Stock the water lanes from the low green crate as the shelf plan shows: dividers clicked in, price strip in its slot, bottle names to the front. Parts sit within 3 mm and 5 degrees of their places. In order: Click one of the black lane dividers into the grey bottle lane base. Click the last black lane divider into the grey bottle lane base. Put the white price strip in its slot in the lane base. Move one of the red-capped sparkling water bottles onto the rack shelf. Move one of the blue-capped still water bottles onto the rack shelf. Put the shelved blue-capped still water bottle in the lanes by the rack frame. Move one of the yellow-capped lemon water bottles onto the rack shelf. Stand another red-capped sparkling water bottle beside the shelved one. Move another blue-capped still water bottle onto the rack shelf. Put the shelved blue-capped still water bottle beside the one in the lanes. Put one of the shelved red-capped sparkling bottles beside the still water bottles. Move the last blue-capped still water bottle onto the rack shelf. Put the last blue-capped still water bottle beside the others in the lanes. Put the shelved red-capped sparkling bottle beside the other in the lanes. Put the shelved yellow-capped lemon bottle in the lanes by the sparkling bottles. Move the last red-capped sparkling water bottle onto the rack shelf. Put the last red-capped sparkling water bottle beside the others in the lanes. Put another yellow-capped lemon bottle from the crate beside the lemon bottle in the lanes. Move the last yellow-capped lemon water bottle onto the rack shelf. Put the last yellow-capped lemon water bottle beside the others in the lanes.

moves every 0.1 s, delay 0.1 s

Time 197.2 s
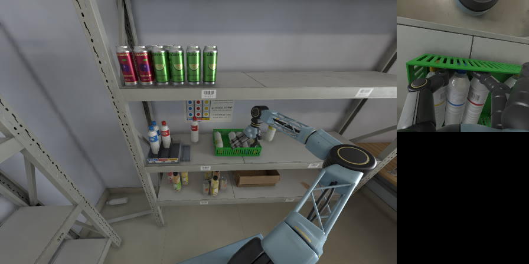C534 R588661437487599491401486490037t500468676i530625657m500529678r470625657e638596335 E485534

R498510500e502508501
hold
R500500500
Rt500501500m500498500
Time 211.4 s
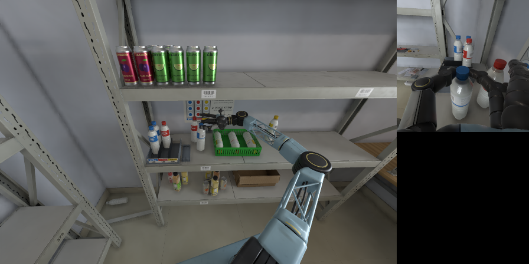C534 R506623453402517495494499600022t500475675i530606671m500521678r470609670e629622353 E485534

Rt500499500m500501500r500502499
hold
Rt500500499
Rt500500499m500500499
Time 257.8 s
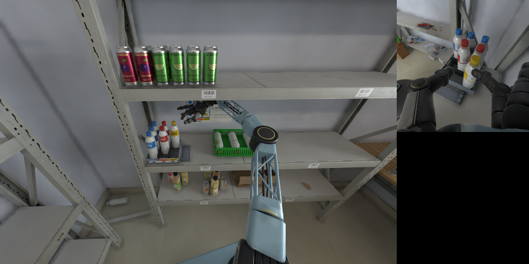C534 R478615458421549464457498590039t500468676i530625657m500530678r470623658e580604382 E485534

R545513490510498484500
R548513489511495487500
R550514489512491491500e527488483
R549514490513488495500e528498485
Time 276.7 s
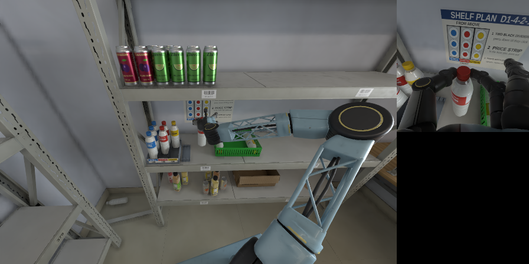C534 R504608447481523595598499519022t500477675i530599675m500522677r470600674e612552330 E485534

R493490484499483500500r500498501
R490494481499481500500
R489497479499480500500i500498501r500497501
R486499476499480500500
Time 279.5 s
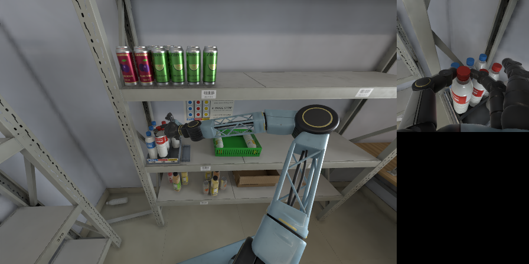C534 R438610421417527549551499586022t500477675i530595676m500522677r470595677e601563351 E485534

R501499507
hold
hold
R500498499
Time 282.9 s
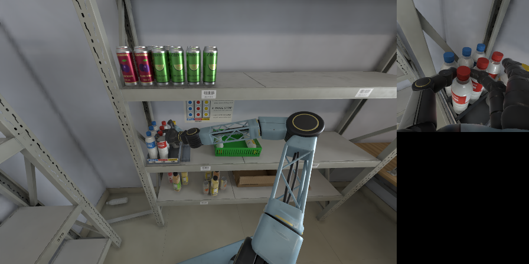C534 R438622425420527554556499583022t500477675i530595676m500522677r470595677e601573359 E485534

Rt500499500m500500501
Rm500501500
hold
Rt500500499m500500499
Rt500498500m500502500
Rt500495500i500510495m500504500r500510495
Rt500493501i500519490m500505500r500517491
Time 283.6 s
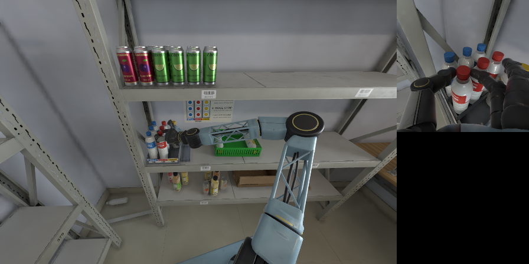C534 R438622425420527554556499583028t500474675i530595676m500525678r470595677e601573359 E485534

Rt500493501i500523486m500503500r500521487
Rt500497501r500519487
Ri500511491
Ri500509492r500509493
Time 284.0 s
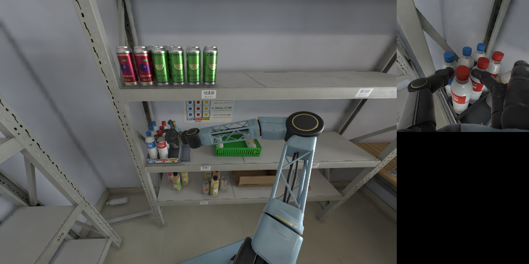C534 R438622425420527554556499583038t500468676i530616665m500529678r470615665e601573359 E485534

hold
Ri500505496r500503497
R500497499i500505496
R503482498
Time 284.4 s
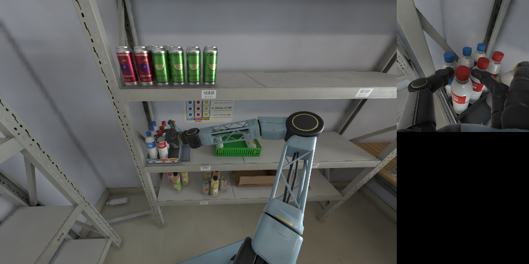C534 R438622425420527554556499583038t500468676i530621660m500529678r470623659e601573359 E485534

R508466496t500499500i500502498m500502500r500504497
R519461492501498502500t500495500m500506500
R530468489502495505500t500494500m500506500r500503497
R541479489503492508500r500501499
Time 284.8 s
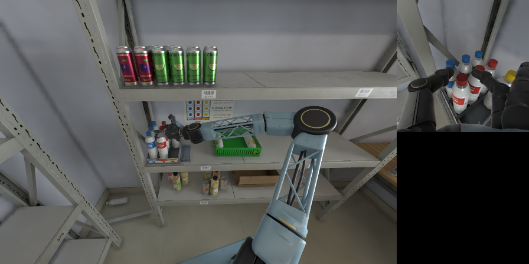C534 R441611423420527553555499584040t500467676i530623659m500531678r470624658e603564351 E485534

R546487487504490509500
R548491485504489510500
R550491485503489511500
R551491484503489511500
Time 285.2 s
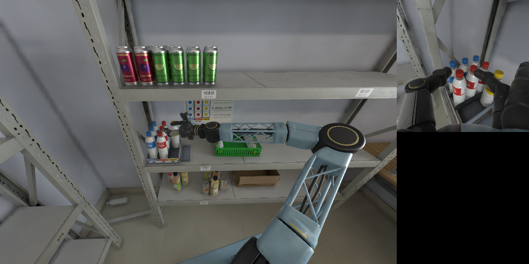C534 R458604417412515544545500589050t500462676i530623659m500535678r470625657e625580341 E485534

R552491484504488511500
R552492485504488510500
R553494487504488509500
R554498491504489505500
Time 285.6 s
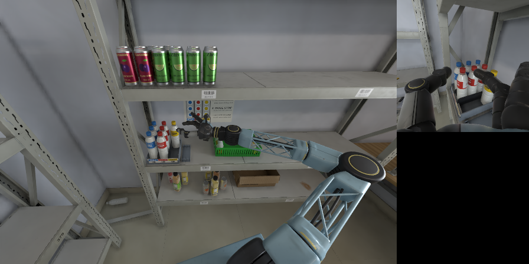C534 R479600410405501531531501595050t500462676i530623659m500535678r470625657e644603328 E485534

R555503496504490500500
R554509502505491493500
R552515507505492488500
R551519510505493485500
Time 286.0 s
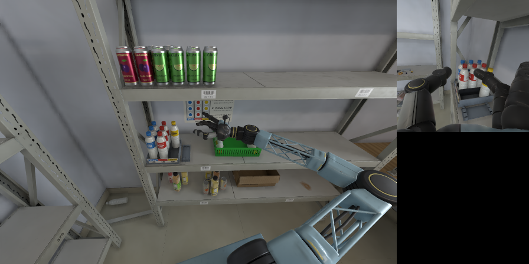C534 R502601408402499518518495598050t500462676i530623659m500535678r470625657e652608314 E485534

R550520511505493484500
R550520512505494482500e494466488
R550519512505494482500e492469493
R550519511505494481500e491471495
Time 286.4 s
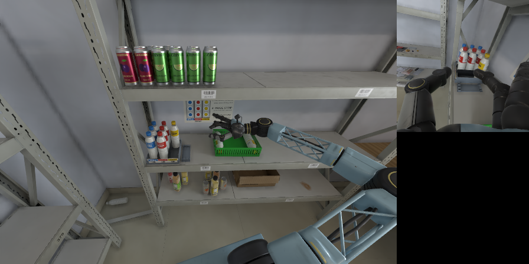C534 R522609412402519511508485599050t500462676i530623659m500535678r470625657e652595307 E485534

R550520511505494481500
R549520511505494481500
R549520511505494481500
R549520512505494481500
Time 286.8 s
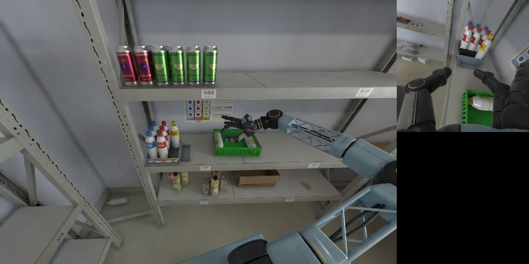C534 R543617416409542505496478597050t500462676i530623659m500535678r470625657e649585305 E485534

R549520511505493481500
R549520511505493481500e490484507
R548521511505494481500e490486507
R548521511505494480500e490486506
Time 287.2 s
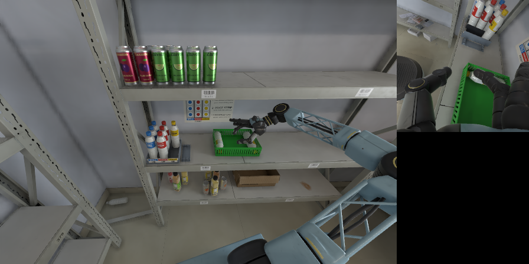C534 R563625420422563502481474595050t500462676i530623659m500535678r470625657e645578307 E485534

R548521511505494480500e490487506
R549520511506494481500
R549521511506494482500
R549521510505494482500
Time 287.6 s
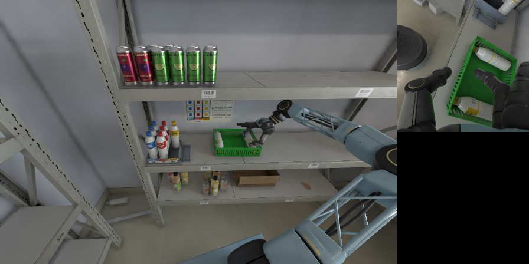C534 R584633425440580502467473590050t500462676i530623659m500535678r470625657e642574309 E485534

R548521510505495481500e493492505
R549521511505495481500e495495504
R549521510505495483500
R535516508504496487500
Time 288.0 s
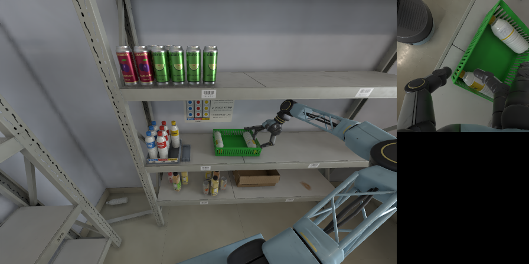C534 R604642429461592504454476586050t500462676i530623659m500535678r470625657e639571311 E485534

R516508504
hold
hold
hold
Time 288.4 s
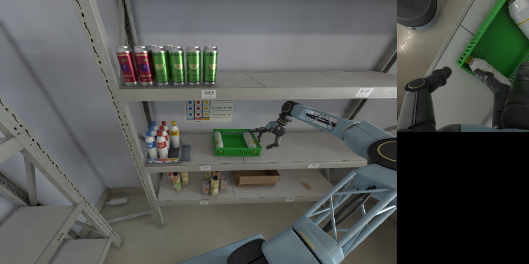C534 R614646431471595506449479583050t500462676i530623659m500535678r470625657e639571312 E485534

R498501498t500501500i500502498
R496503496t500505500m500496500
R496514496t500504499m500495499r500499501
R498526498t500514497i500499500m500480495r500495505e506511501
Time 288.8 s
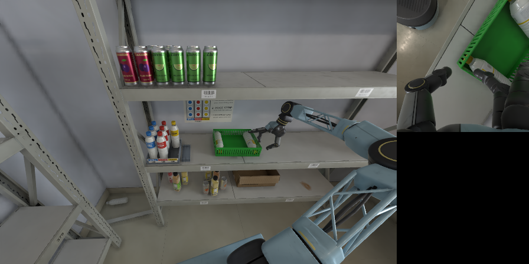C534 R613646430472596506449479583049t500463676i530622659m500535678r470625657e639570311 E485534

R500531500t500502500i500503497m500499500r500499500e507514503
R500528500t500505499i500503497m500494499r500499500e506512503
R499522499t500497501m500508503r500503497e505509502
R499517500i500505496e504508502
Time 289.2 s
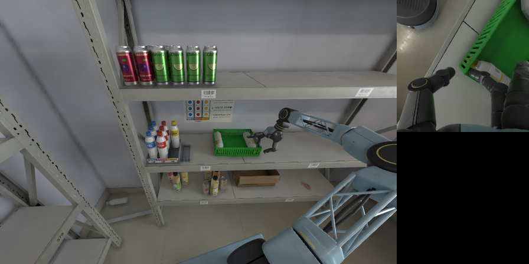C534 R612657430471596506449479583033t500470675i530620661m500526677r470622659e641574312 E485534

R496511501t500497501
R491506501i500505496m500502500
R487502501i500502498
R485502501
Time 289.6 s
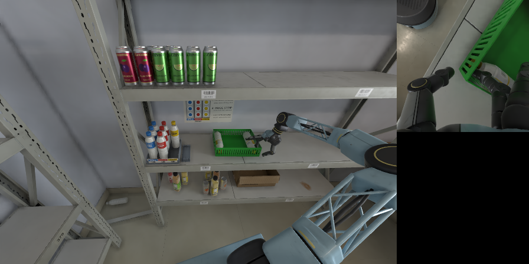C534 R611663430471596506449479583038t500468676i530624658m500530678r470625656e642577312 E485534

R485503501i500501499
R486503501m500503501
R486502501
R485502502m500503502
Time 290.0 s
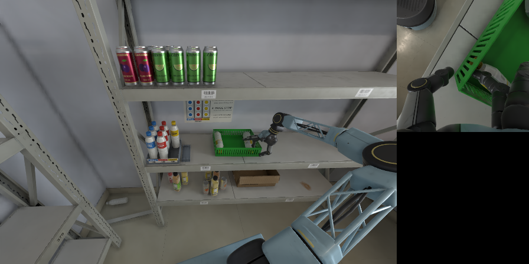C534 R606663431471596507449479583038t500468676i530623659m500529677r470625656e640575314 E485534

R485502503m500504502e497501506
R485502504e497502507
R484501505e496500508
R483500505e495498508
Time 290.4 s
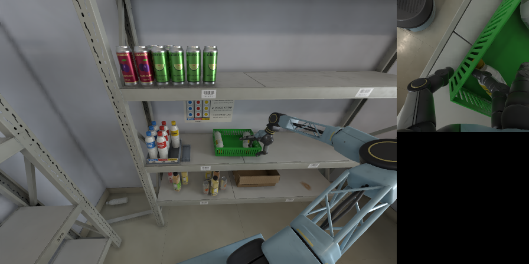C534 R599664432471596507449479583039t500467676i530623658m500530678r470625656e639575316 E485534

R484500504e495498508
R486499503e496498506
R493488502e496494501
R501475500e496490496
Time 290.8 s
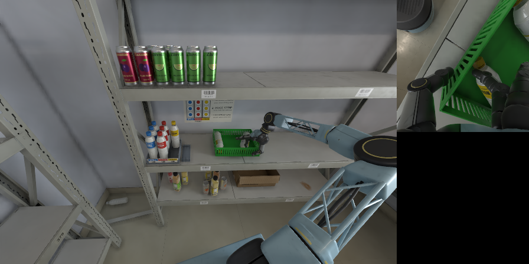C534 R593664433472596506449479583040t500467676i530623658m500531679r470625656e637574319 E485534

R506464498m500500499e496487493
R504463498500499500500m500499499e495487494
R499471502500493499500m500498499
R495481505500487499500
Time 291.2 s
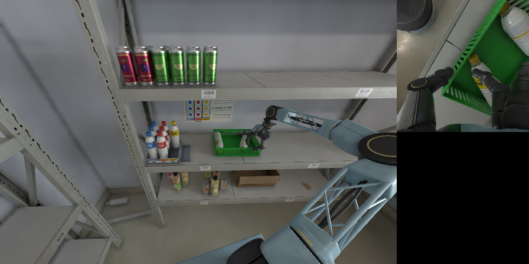C534 R594651433472596507448479583041t500467676i530623658m500532678r470625656e635569316 E485534

R493492507500483498500
R493498507500482498500
R493500506500481498500
R493501506500481498500e496511519
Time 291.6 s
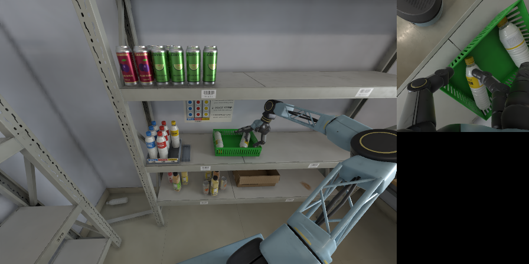C534 R592646435473596501431480570040t500467676i530623658m500531678r470625656e633570322 E485534

R493500507500481497500e495510519
R492501507500481497500e493509519
R492500507500481497500e491507518
R493501506500483498500
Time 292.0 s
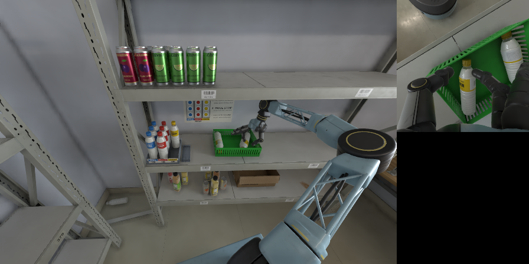C534 R589647438477597494414482548040t500467676i530623658m500531678r470625656e631574329 E485534

R495500504500489498500
hold
hold
R500500499
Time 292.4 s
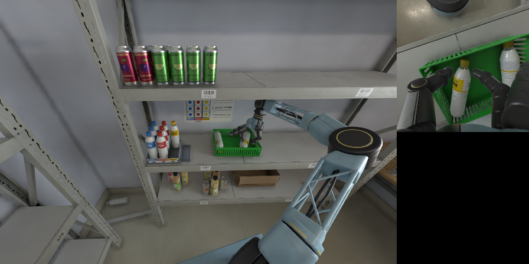C534 R587647439481598491407485533040t500467676i530623658m500531678r470625656e629575334 E485534

hold
hold
R494513502495503500500
R489526504490506500500
R488532505489506500500
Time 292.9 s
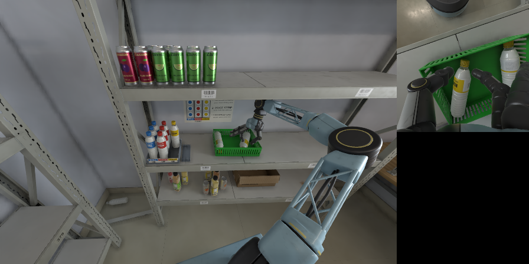C534 R586648440481597489407485535040t500467676i530623658m500531678r470625656e628576336 E485534

R492527502492504500500e495518519
R496521500
R498520501
R499518500
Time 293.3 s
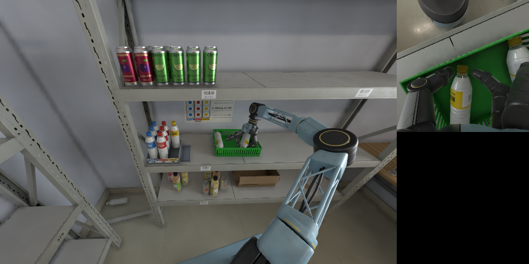C534 R583660440479596479410490542040t500467676i530623658m500531678r470625656e625583343 E485534

R498516500
R499510500
hold
R500500500
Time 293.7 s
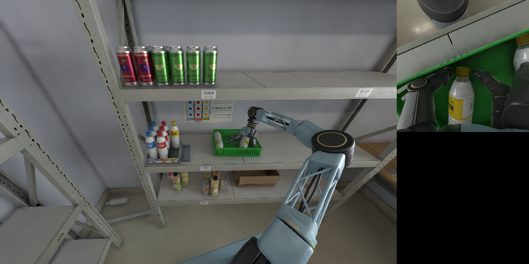C534 R582666441479596479410490542040t500467676i530623658m500531678r470625656e626586344 E485534

Rt500502500i500501499m500498500
Rt500505500m500495500
Rt500509500m500492500
Rt500511500i500502498m500490500
Rt500501500m500499500
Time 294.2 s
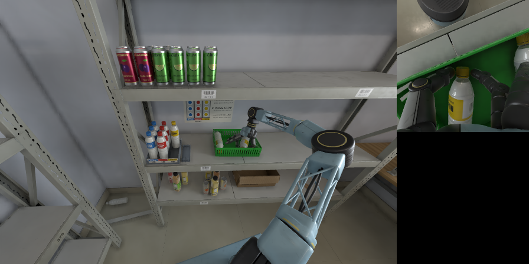C534 R582666441479596479410490542035t500470676i530623659m500528678r470625656e626586344 E485534

Rt500508497i500501499m500488495r500497503
R500500500t500518492i500498502m500471487r500494505
Rt500529486i500494505m500457476r500493506
R500497500i500491507r500492506
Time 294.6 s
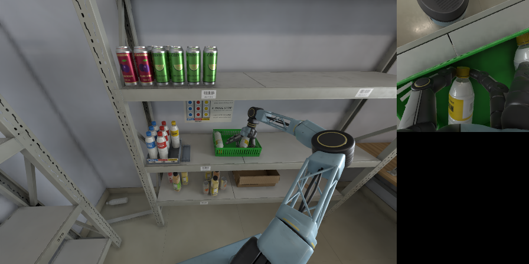C534 R582667441479596479410490542024t500475675i530621660m500523677r470623658e626586344 E485534

R500486499501501499500t500529486i500491507m500458477r500492506e500493495
R500474499504502499500t500529487i500494505r500492506e502486489
R500468498508503502500t500528487i500497502m500457477r500492505
R501470497512505506500i500498501r500492505
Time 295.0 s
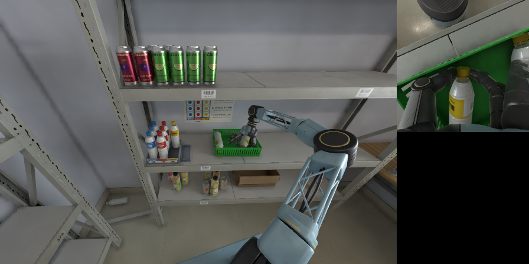C534 R582662440480596482410489543022t500476675i530610669m500522677r470613666e626583342 E485534

R503473497514507509500i500497502r500492505
R502475497514509511500i500497502r500492505
R501477497512510511500i500496502r500492505e525501462
R502479499511511511500i500498501r500492504
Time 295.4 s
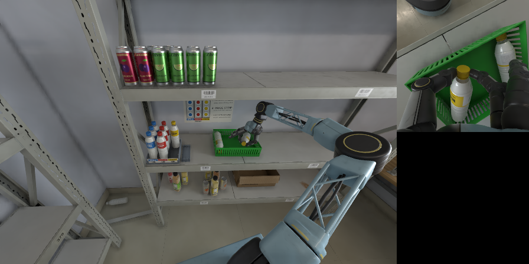C534 R583651440469595501416473548022t500477674i530607671m500522677r470604672e634578328 E485534

R504479503509513512500
R506479507506514513500i500497502r500496502
R506481507502513514500
R505482506500511515500
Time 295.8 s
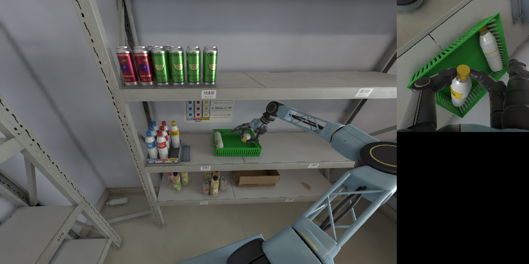C534 R583643441459589517429456555022t500477674i530605672m500522677r470597675e641579316 E485534

R505483506497510516500i500499500r500498500
R506484507495509516500e509521501
R505485508494509515500
R505485509494509515500i500498501
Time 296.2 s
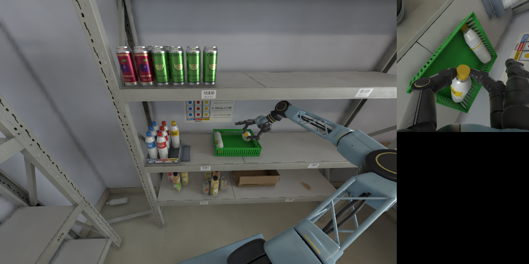C534 R586635444442578523452444568022t500477674i530601674m500522677r470594676e645585314 E485534

R505485510493510515500i500496502
R507487512493510514500
R508488514493510514500
R508488515493511513500
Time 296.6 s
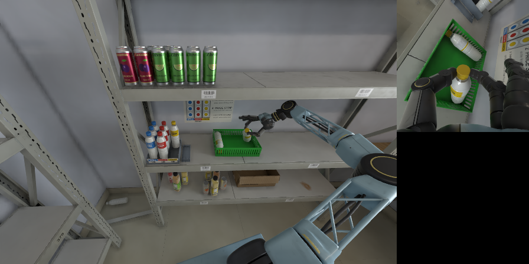C534 R588629448430567524474444579022t500477674i530599675m500522677r470594676e646591316 E485534

R508490517492512513500t500528488i500498501
R509491519492512512500
R510491522491510511500e495511518
R512491525489509510500e491512525
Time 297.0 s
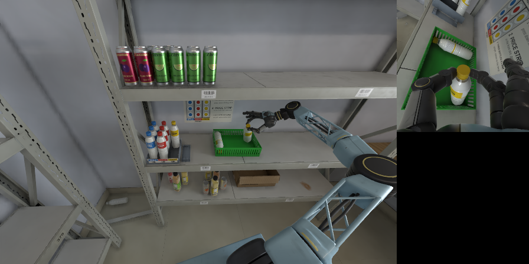C534 R591625456423556529498452588022t500477674i530597676m500522677r470594676e646594320 E485534

R512492528487508510500e485509531
R513493529487509509500
R513496529487509509500
R512497527487508508500
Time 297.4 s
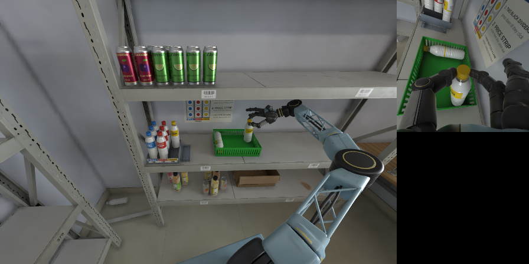C534 R597621467418550529515470594022t500477674i530597676m500522677r470594676e640598332 E485534

R511499525488508507500
R509500524489507505500
R509501520490507504500
R507501518492506504500
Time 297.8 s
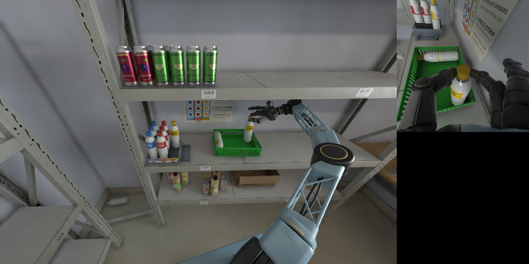C534 R602621477416546529527490596022t500477674i530597676m500523677r470594676e631602346 E485534

R504501510495504502500
hold
R500501500
hold
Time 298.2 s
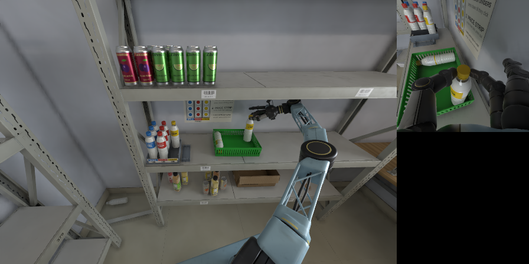C534 R603621482416545530533499594022t500477674i530597676m500523677r470594676e626604352 E485534

hold
R502501496
R505501492
R507501490
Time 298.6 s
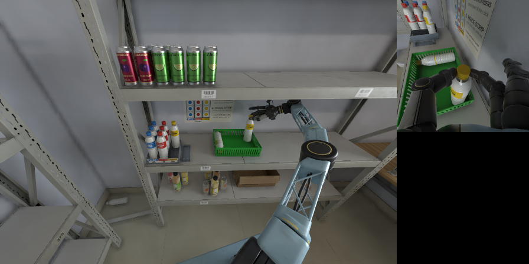C534 R604621482416545530533499594022t500477674i530597676m500523677r470594676e627603352 E485534

R506501492
R503500495
hold
hold
